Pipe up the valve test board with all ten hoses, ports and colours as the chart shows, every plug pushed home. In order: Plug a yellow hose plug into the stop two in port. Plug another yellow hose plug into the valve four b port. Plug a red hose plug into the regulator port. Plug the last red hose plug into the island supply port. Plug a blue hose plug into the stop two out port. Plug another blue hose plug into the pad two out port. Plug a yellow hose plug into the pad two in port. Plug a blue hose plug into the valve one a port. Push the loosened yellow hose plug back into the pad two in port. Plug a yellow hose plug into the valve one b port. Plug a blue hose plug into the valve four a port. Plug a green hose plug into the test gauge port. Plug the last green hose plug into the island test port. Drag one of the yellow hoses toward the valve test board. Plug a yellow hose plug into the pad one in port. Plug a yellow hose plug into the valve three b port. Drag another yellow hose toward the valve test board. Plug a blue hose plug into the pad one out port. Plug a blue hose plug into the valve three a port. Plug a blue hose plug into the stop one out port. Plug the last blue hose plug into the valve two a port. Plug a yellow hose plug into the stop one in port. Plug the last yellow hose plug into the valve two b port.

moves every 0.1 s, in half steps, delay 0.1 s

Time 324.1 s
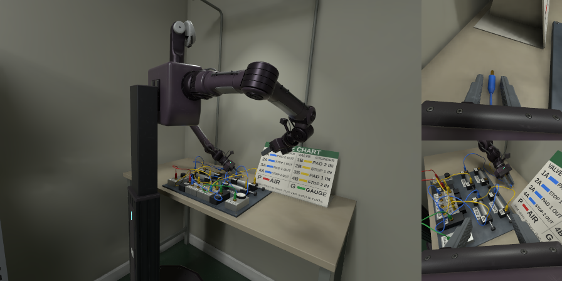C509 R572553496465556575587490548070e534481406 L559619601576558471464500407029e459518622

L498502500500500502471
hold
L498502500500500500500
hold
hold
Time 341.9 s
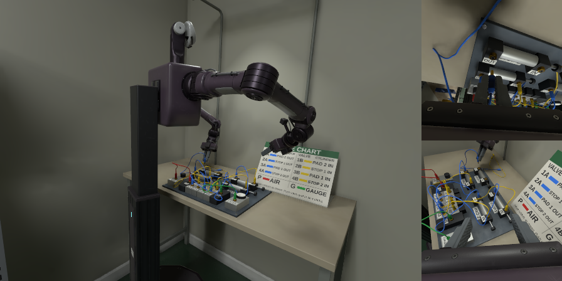C509 R572553496465556575587490548070e533481406 L495596606475581446591500459011e454492634

L496510501
L498502500
hold
hold
hold
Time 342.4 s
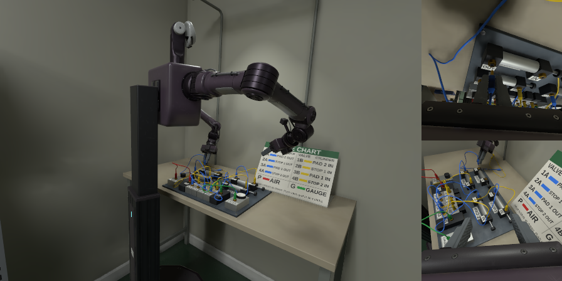C509 R572553496465556575587490548070e533481406 L496600606476581446591500459011e455494634

hold
hold
L496498501
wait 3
L496502501
L496506501
L496508499
L498510500
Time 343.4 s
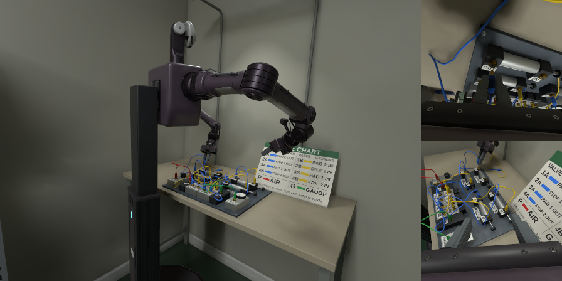C509 R572553496465556575587490548070e533481406 L495600606476581446591500459011e455494634

L498510500
L496510501
L496510501
L496510501
L496510501
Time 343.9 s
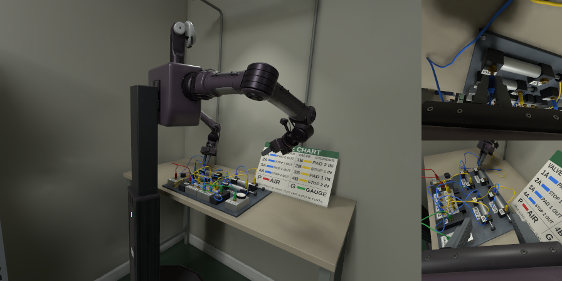C509 R572553496465556575587491548070e533481406 L495603606476581446591500459011e457496633

L496512501
L496514499
L496516501
L496518499
L496520499
